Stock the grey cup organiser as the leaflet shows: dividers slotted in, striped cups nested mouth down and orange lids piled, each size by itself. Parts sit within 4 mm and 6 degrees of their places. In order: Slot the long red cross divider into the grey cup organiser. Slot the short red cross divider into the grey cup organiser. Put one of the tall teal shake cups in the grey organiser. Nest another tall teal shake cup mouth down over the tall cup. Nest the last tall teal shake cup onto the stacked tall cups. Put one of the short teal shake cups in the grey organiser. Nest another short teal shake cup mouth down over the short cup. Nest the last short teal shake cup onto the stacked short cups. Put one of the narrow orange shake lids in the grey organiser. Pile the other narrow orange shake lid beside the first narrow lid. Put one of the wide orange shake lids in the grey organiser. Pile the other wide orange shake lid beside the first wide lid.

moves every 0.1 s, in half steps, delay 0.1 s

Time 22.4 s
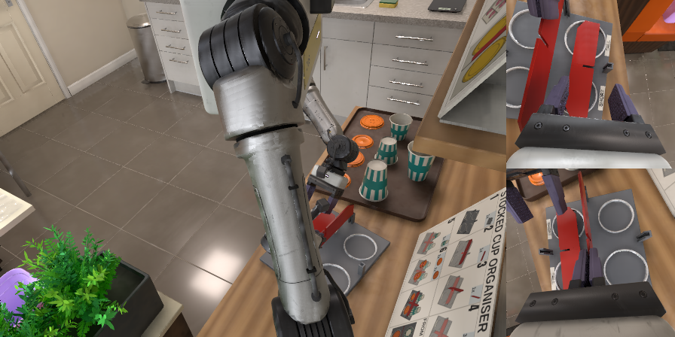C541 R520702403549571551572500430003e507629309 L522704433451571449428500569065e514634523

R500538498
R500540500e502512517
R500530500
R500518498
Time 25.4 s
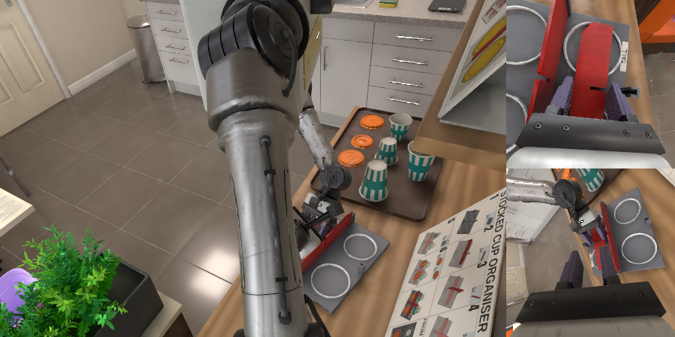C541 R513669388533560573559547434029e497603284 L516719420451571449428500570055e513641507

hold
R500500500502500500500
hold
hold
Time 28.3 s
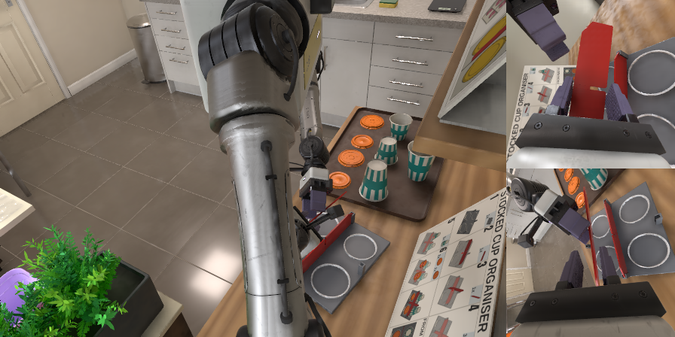C541 R513674393532559574558550436029e497608287 L518686410488538408470587540054e525633526

hold
hold
R501512511
R503524521
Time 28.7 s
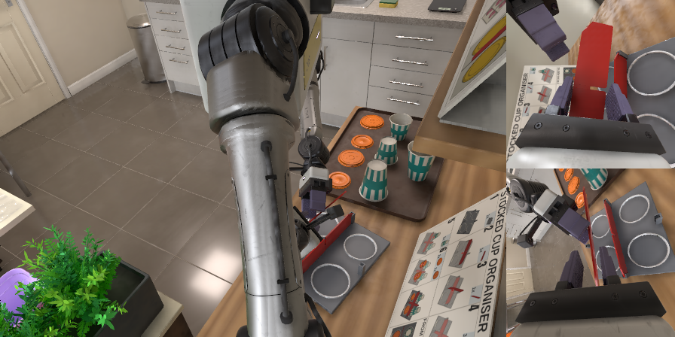C541 R513674393532559574558550436029e497608287 L518685410488538408470587540054e525633526

R503530528
R504530526 L500500500
R502528523
R503522519
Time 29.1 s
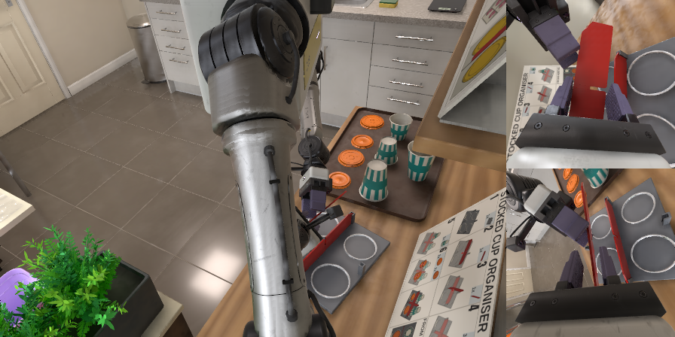C541 R514679398532559574558550436029e499614291 L518685410488538408470587540054e525633526

R501512511
hold
hold
R500500500500500500471
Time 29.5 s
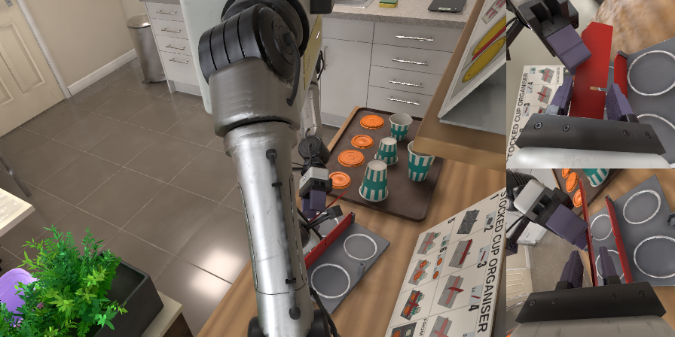C541 R514682401532559574558550436029e500617294 L518685410488538408470587540054e525633526

hold
hold
hold
hold
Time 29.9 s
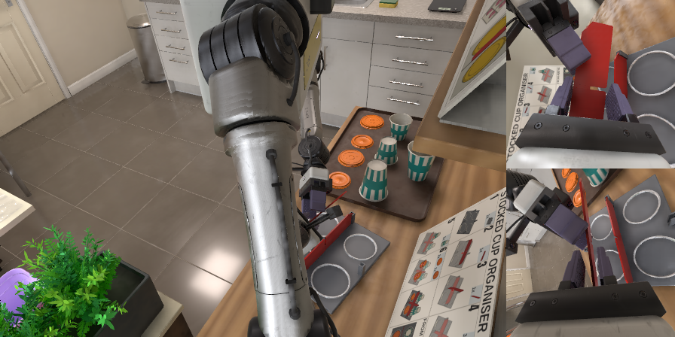C541 R514682401532559574558550436018e500617294 L518685410488538408470587540054e525633526

hold
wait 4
L500500500500500500511
hold
hold
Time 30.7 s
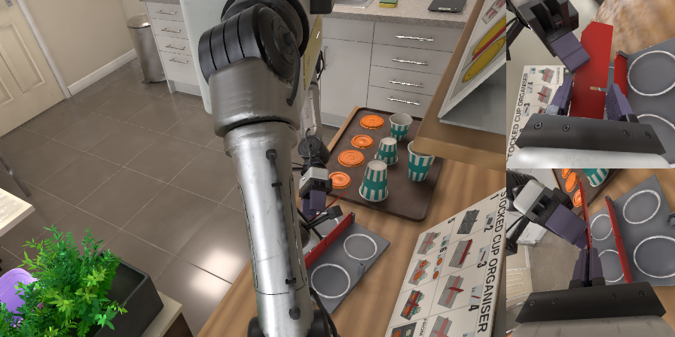C541 R514682401532559574558550436003e500617294 L518685410488538408470587540054e525633526

hold
hold
hold
L499494512
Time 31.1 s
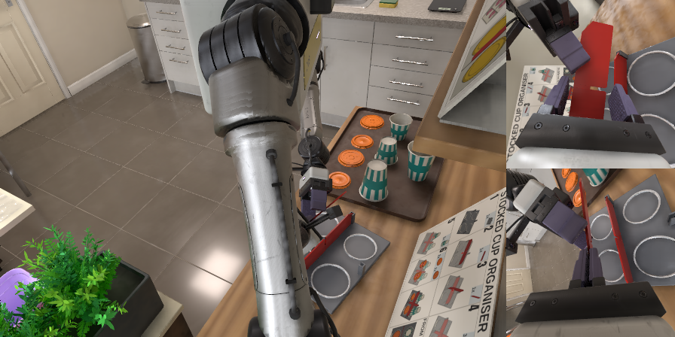C541 R514682401532559574558550436003e500617294 L518685410488538408470587540065e525633526

L498482532500498502500
L504472549498492510512
R500500502 L517468554493484519500e604460537
R501502502498504500500 L530468551491478527500
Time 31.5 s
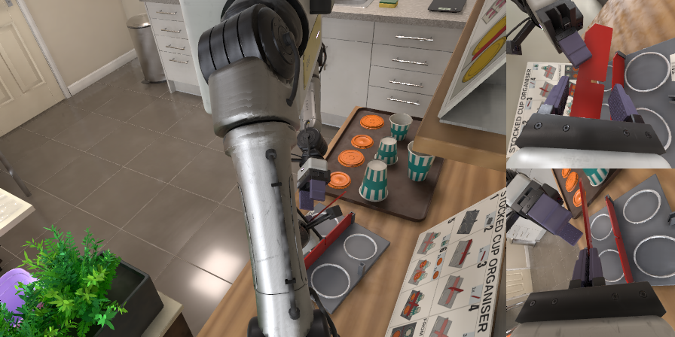C541 R514682401532559574558550436003e500617294 L518681417490536407464585538065e528629531

R505504503496512501500 L535468548490476531500
R504506509493522502500 L528470544490476532500
R505508512489530501500 L528472542490476532500
R509510515485536500500 L531472541490476531500
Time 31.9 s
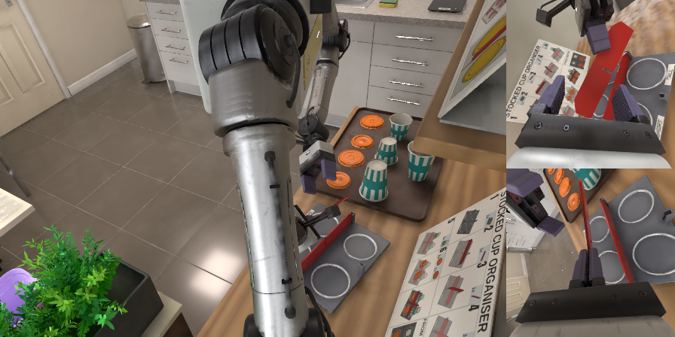C541 R515683402539562568550548428003e498619296 L525675427499529404441577523077e547621537

R509510515485538502500 L531472541490476531500
R507510514485538502500 L529474540490476531500
R507508512485538500500e478538546 L529472540490474531500
R507508512485538500500 L530472543490474531500
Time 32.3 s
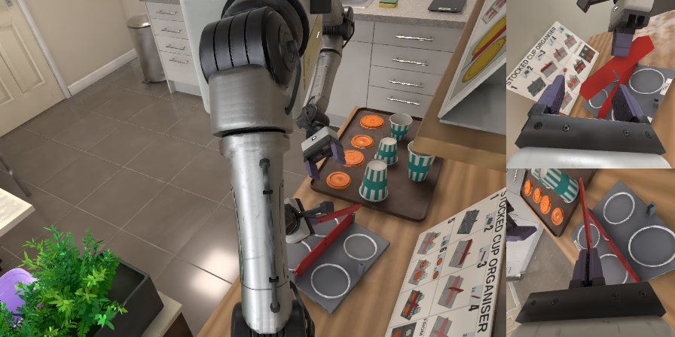C541 R517686405554569548528540413003e493626304 L532669435510523403423563507077e551614542

R507508512485538500500 L530474543490476531500
R505508512485538502500 L531474541490476531500
R505508512485538502500 L531474541490476531500
R505508512485536502500 L530474543490474531500
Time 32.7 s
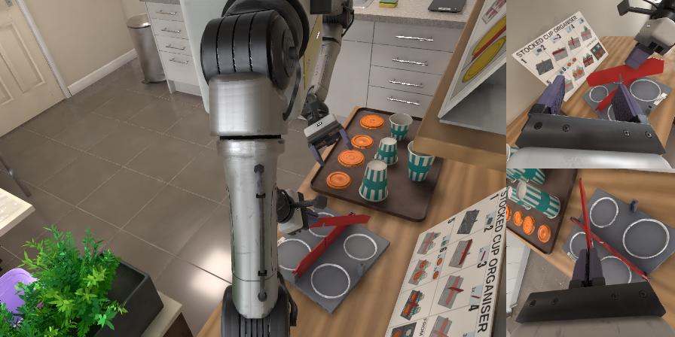C541 R518687407564574522499529404003e486635318 L538663445524520405410541486077e551604550

R505508512484536500500 L534476544493474529500
R503508511484538500500 L535482542495474530500
R503508513485538500500 L536492538497472528500
R503508511485538502500 L537502532501470527500
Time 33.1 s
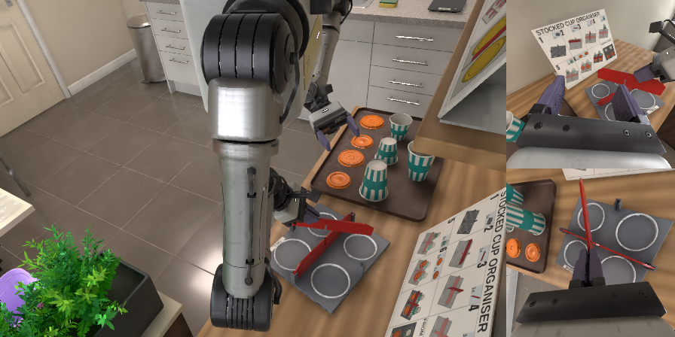C541 R519689409566575499477519405003e481640328 L545659453536522409408523469077e551598554

R503506511485538502500 L541512527504470526500
R501506513485538502500 L542524523508470525500
R501508513485538500500 L541534519512470526500e505502497
R501510511485536500500 L540542514516472525500e508508492
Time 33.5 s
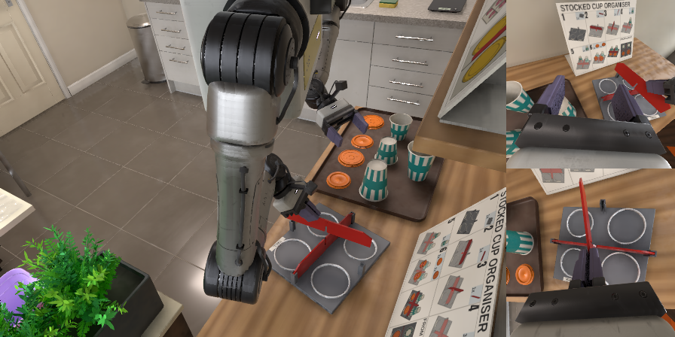C541 R519691412561574473451509413003e477644343 L553663459549533420414508450077e550595556

R503512511487532501500e480504571 L540544512519472523500
R501514511489528501500e476502564 L540546512519472521500
R498518510491520502500 L536546511517472523500
R499516504494512500500 L539546510517470523500
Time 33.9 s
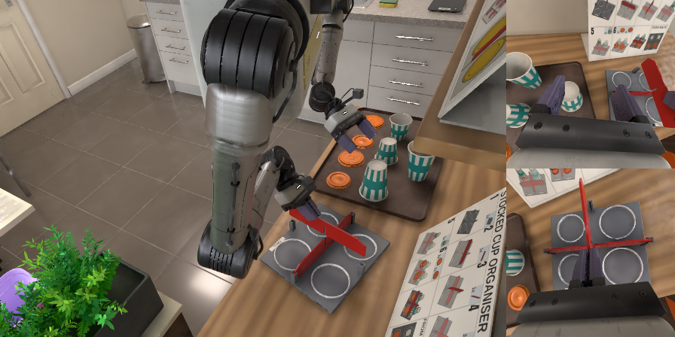C541 R520693414553572454433501426003e473645357 L561672461557551435425501434077e551598554

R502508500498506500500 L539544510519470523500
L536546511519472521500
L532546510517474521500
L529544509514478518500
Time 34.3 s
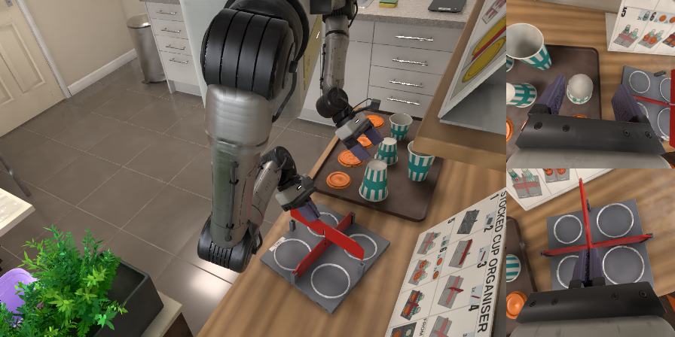C541 R520695414551571451430500428003e472645361 L570683464559569457442499419077e554603549

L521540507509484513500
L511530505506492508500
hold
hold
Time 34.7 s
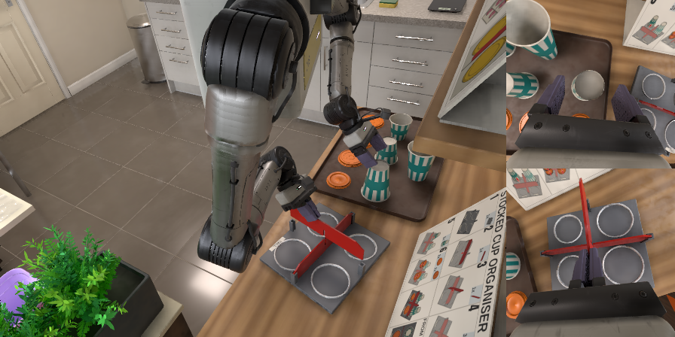C541 R520695414551571451430500428003e472645361 L572689465557574465448500415077e556606547

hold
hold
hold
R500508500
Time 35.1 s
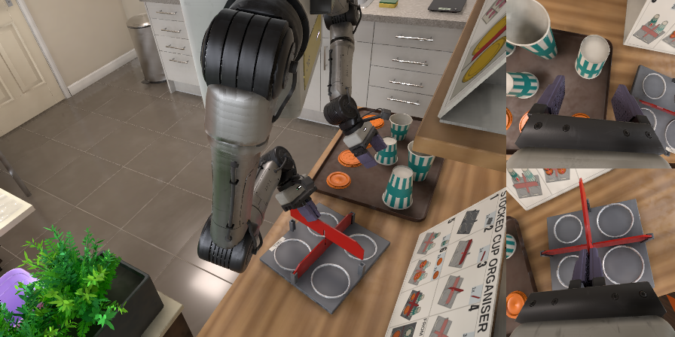C541 R520695414551571451430500428003e472645361 L572689465557575465448500415077e556606547

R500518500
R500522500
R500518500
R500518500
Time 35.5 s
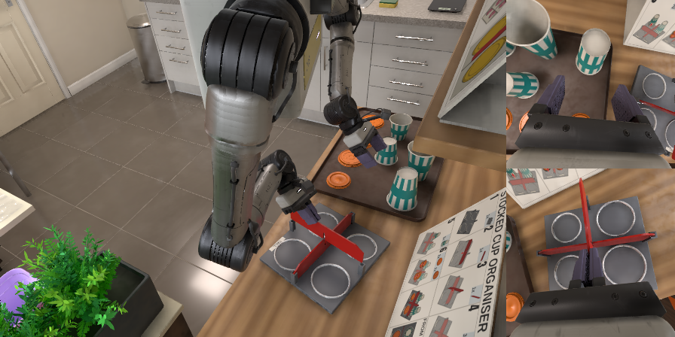C541 R520698414551571451430500428003e473645361 L572689465557574465448500415077e556606547

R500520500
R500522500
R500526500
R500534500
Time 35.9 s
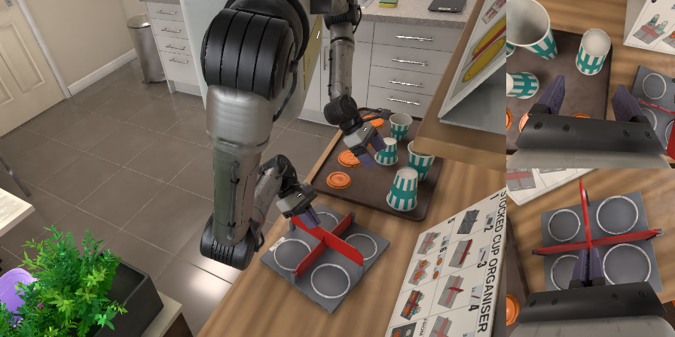C541 R520703414551571451430500428003e473645362 L572689465557574465448500415077e556606547

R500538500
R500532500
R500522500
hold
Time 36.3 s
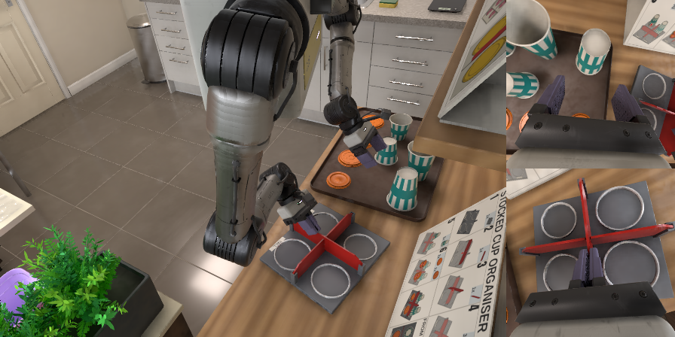C541 R520710414551571451430500428003e475645365 L572689465557574465448500415077e556606547

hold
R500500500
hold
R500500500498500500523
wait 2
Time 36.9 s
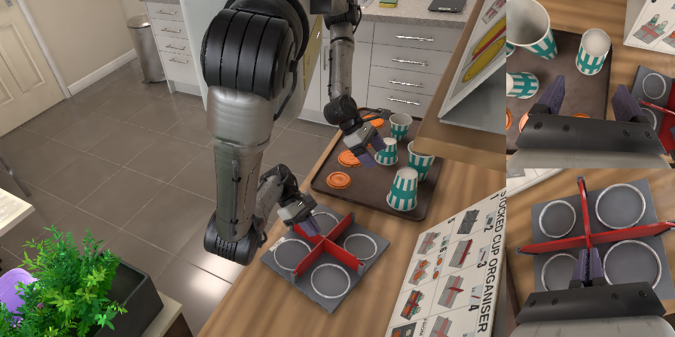C541 R520711414551571451430500428003e475645365 L572689465557574465447500415077e556606547

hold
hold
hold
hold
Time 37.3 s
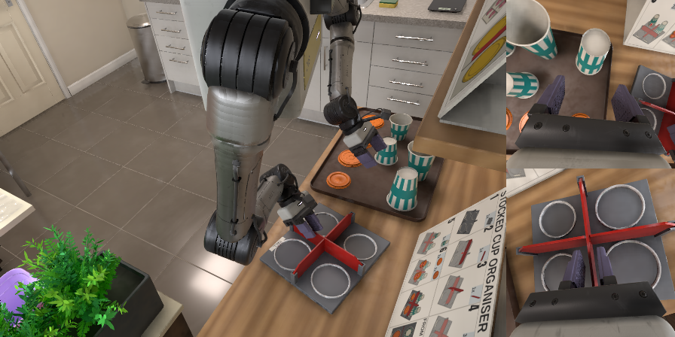C541 R520711414551570450430500428026e475645365 L572689465557574465447500415077e556606547

hold
R500494500 L515500489
R500486500 L534500480499500498500
R500478500 L557500463
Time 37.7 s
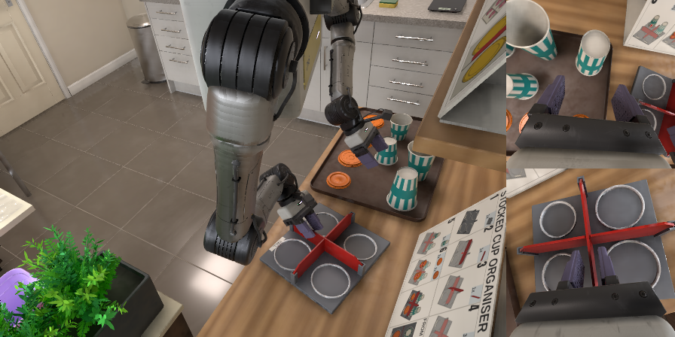C541 R520710414551570450430500428026e475645365 L574689464557574465447500415077e556606546

R500472500 L567502455499498498500
R500466500 L574512451499500498500e539520458
R500464500 L570526454499500498500e537524454
R500466502 L552542468
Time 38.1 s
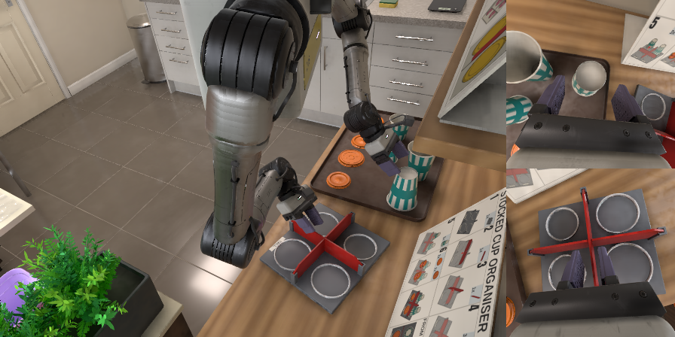C541 R520704414551570450430500428026e474645363 L588691455558573464448500415077e562610540

R498472500 L530552481
R498480500 L515548491
R500486500 L508536494
L505518497
